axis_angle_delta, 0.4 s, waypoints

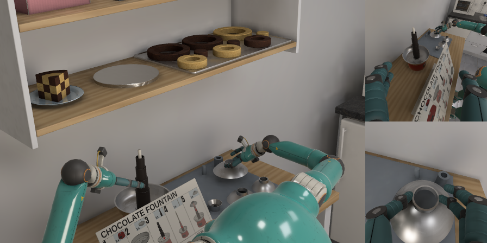R 598 -558 955, 81 12 -57, 25 -95 16, 52, tips 0 -33 144, 12 42 147, -12 30 147. L 385 181 1254, 35 -75 -56, -91 -42 0, 126, tips 0 75 145, 12 -74 147, -12 -74 147. Base. Camera -709 924 2002, 67 -62 -40, -69 -72 -4

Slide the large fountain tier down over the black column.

right position: -1.2 11.0 9.0; rotation: -0.02 -0.02 1.00 5.8; gripper: 3.7; thumb: 0.0 1.1 -0.3; index: 0.0 0.0 0.0; middle: 0.0 -1.8 -0.5
left position: 0.0 0.0 0.0
base: 0.0 0.0 0.0
